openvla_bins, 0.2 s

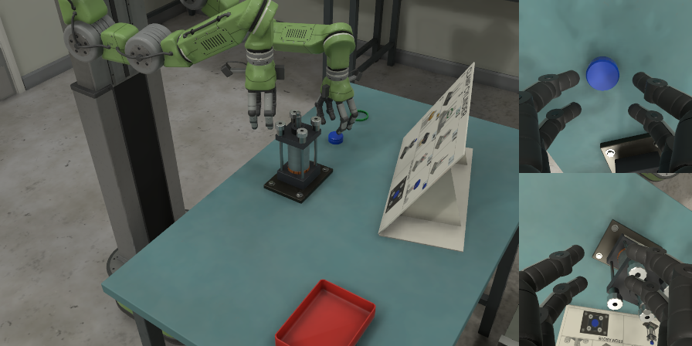R 10 -133 1328, 5 79 61, 11 -61 79, 40, tips 18 -28 146, 18 28 147, -18 28 147, -18 -28 147. L 219 -144 1600, 6 79 61, 58 47 -67, 51, tips 18 33 147, 18 -33 147, -18 -34 147, -18 33 147. Base. Camera 935, -5 -79 -61

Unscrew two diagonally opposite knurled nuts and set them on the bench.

134 123 137 130 157 150 82 128 128 128 128 128 128 128 128 128 128 128 128 122 113 99 130 163 155 85 128 123 128 128 133 128 128 133 128 128 123 128 128 128 128
